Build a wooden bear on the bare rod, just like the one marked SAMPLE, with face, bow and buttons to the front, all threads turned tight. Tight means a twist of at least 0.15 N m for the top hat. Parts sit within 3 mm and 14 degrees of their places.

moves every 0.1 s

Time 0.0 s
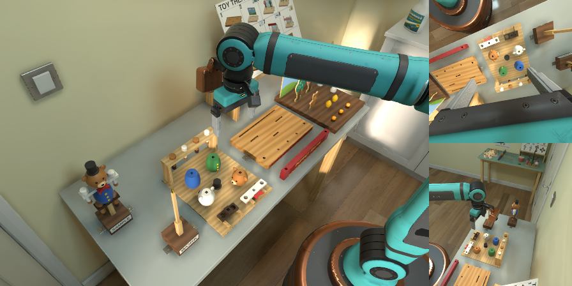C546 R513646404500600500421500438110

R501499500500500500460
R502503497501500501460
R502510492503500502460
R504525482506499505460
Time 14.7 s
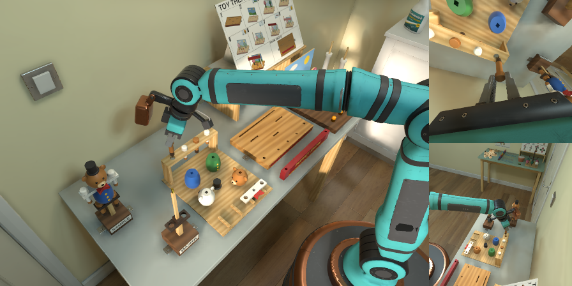C546 R464674415466594504488500401021

R516483436500469500500
R519494422499462500500
R521501417499460500500
R521507418499460500500
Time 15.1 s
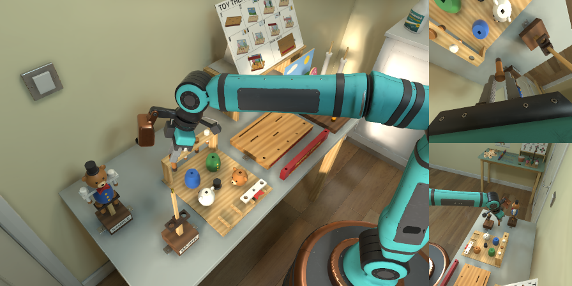C546 R469669391467594491528501404021

R521510422499462500500
R518512433499467500500
R515511446499473500500
R511510462498481500500
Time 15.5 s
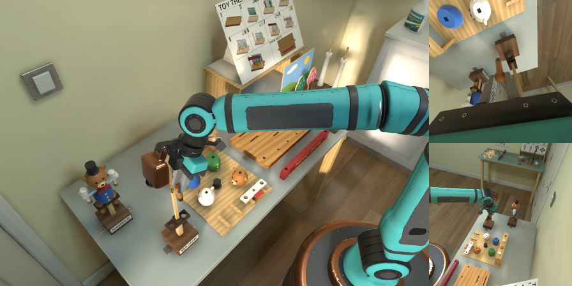C546 R475672370472594480560501420021

R508507475499488500500
R505504486499494500500
hold
hold
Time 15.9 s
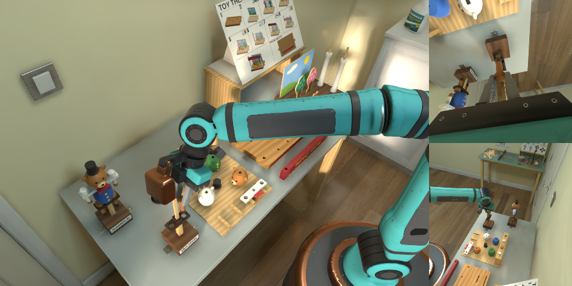C546 R477675361475594476571500429021

hold
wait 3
R501503500
R500508499500500501500
R500514499
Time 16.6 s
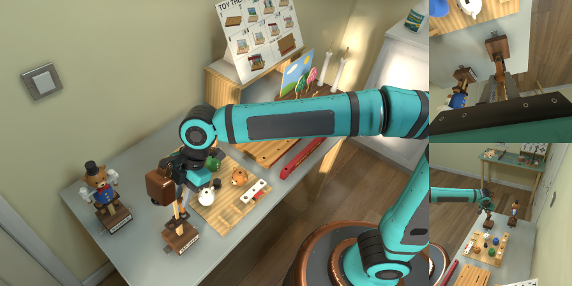C546 R477676361475594476571500429021

R500518499
R501525500
R502531500
R502530500
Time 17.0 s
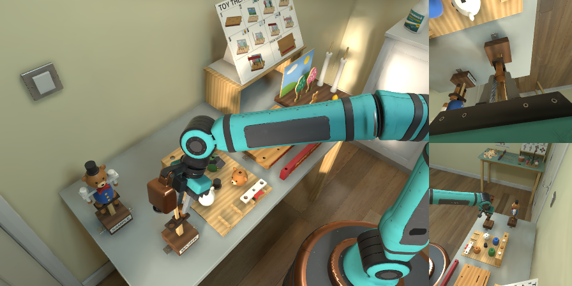C546 R476684361475594476571501429021

R502525500
R501517500
R501512500
hold
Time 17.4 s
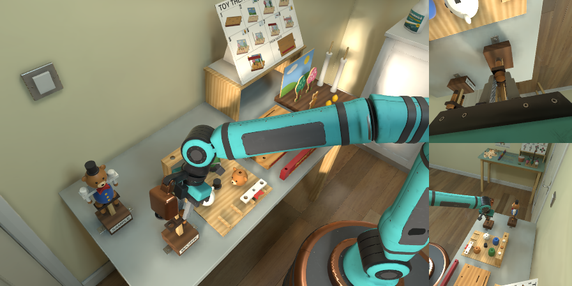C546 R476692361475594475571500429021

hold
hold
R501499500500500500519
hold
